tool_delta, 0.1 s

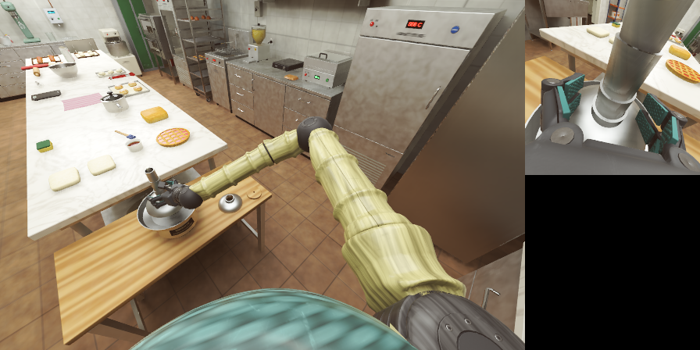R -443 631 543, -79 41 45, 49 0 87, 94. Camera 863, 0 69 72, 100 0 0

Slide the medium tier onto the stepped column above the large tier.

R494501478
